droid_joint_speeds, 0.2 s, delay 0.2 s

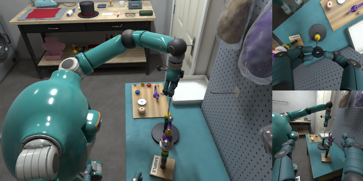R joints 15 45 61 127 -43 89 -120, 266 -306 411, 32 95 -7, 94 -31 13, 126, tips 0 -75 146, 12 74 147, -12 74 147. L joints 116 51 -72 80 -74 101 112, 523 114 328, 0 -1 -100, 57 82 -1, 22, tips 0 22 130, 12 -18 131, -12 -17 131. Torso joints 456. Base. Camera 323 -564 934, 4 76 -65, 100 -6 -1

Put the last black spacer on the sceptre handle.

[0.00, 0.00, 0.00, 0.00, 0.00, 0.00, 0.00, 0.00, 0.000, 0.000, 0.000, 0.000, 0.000, 0.000, 0.000, 0.000, 0.000, -0.06, -0.05, -0.05, 0.02, -0.06, -0.03, 0.03, 0.94, 0.000, 0.000, 0.000, 0.000, 0.000, 0.000, 0.000, 0.000, 0.000, 0.000, 0.000, 0.000, 0.00]
